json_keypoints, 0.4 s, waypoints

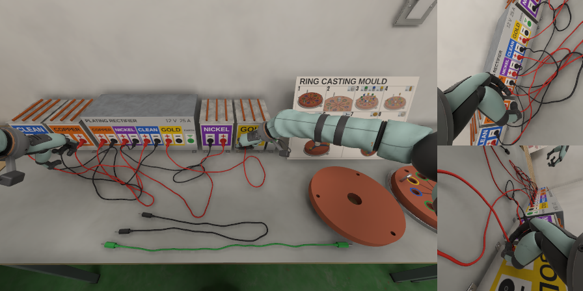R 617 -98 46, 40 0 -91, -1 100 0, 0, tips 16 34 89, 16 45 91, 5 37 53. L 466 412 162, 11 27 -96, -93 36 0, 9, tips 15 -24 91, 15 -55 91, 6 -37 62. Base. Head 0 34. Camera 180 1 507, 70 0 -71, 0 -100 0
{"right": {"points": [569.0, -98.4, 156.2, 617.5, -108.2, 46.4, 617.3, -88.2, 46.4], "thumb": [16.2, 34.0, 88.6], "index": [15.9, 44.9, 90.9], "middle": [5.5, 37.1, 53.1]}, "left": {"points": [453.1, 379.0, 276.3, 452.8, 416.9, 161.5, 479.7, 406.4, 161.6], "thumb": [14.6, -24.3, 90.6], "index": [14.5, -54.7, 91.4], "middle": [5.6, -36.9, 62.2]}, "base": [0.0, 0.0, 0.000], "head": [0.000, 0.600]}

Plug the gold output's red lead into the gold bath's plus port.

{"right": {"points": [581.5, -100.7, 154.4, 629.6, -110.2, 44.4, 629.3, -90.2, 44.4], "thumb": [20.5, 59.3, 67.0], "index": [22.9, 19.4, 66.8], "middle": [5.5, 36.3, 53.6]}, "left": {"points": [455.0, 378.1, 275.0, 454.2, 416.2, 160.2, 481.6, 405.5, 160.2], "thumb": [14.7, -24.4, 90.6], "index": [14.4, -54.5, 91.4], "middle": [5.5, -37.0, 62.4]}, "base": [0.2, 0.0, 0.000]}
